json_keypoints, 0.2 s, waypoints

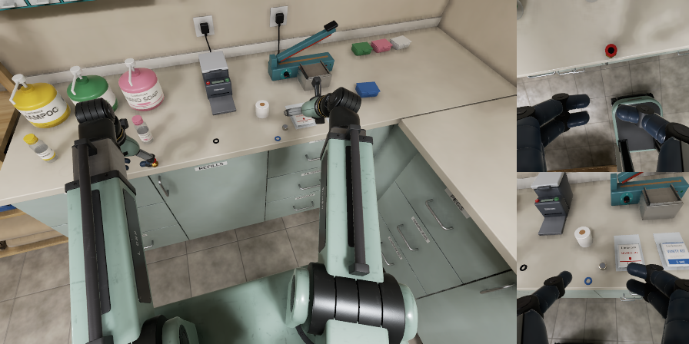R 614 -320 164, 72 7 -69, 4 -100 -5, 70, tips 0 -49 146, 12 37 139, -12 37 139. L 568 225 110, 15 3 -99, -21 -97 -6, 30, tips 0 24 129, 12 -23 130, -12 -23 131. Camera 29 -19 746, 54 -14 -83, -26 -97 0
{"right": {"points": [527.7, -328.1, 247.6, 611.7, -275.1, 166.8, 615.7, -364.5, 161.9], "thumb": [0.0, -49.5, 145.9], "index": [11.5, 37.2, 139.3], "middle": [-11.5, 37.2, 139.3]}, "left": {"points": [549.1, 221.7, 228.1, 562.2, 200.6, 108.0, 572.9, 249.4, 111.1], "thumb": [0.0, 24.2, 129.4], "index": [11.5, -22.7, 130.5], "middle": [-11.5, -23.1, 131.0]}}

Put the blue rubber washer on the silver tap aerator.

{"right": {"points": [554.6, -296.0, 221.5, 628.2, -266.6, 126.4, 621.7, -327.2, 122.3], "thumb": [0.0, -32.5, 130.3], "index": [11.5, 23.9, 130.4], "middle": [-11.5, 23.9, 130.4]}, "left": {"points": [499.4, 250.9, 250.9, 506.8, 229.8, 130.4, 515.6, 279.2, 132.7], "thumb": [0.0, 24.4, 129.4], "index": [11.5, -22.9, 130.4], "middle": [-11.5, -23.3, 130.9]}}
